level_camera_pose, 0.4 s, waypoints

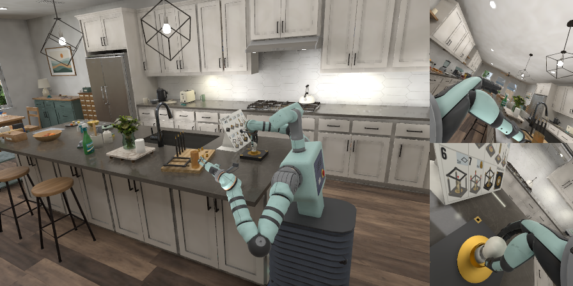R 259 685 2006, -1 100 0, 46 0 89, 46, tips 15 12 104, 21 70 105, 6 70 105. L -56 525 1299, -7 6 100, 91 42 4, 81, tips 13 10 103, 18 -89 104, 3 -89 105. Base. Camera 786, -2 31 95, 100 6 0
R565671752499600500546500589046t500500500i500500500m500500500 L486631575493506600591542504081t500500500i500500500m500500500 B500500500

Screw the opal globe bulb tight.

R565672752499600500534500594050t499497500
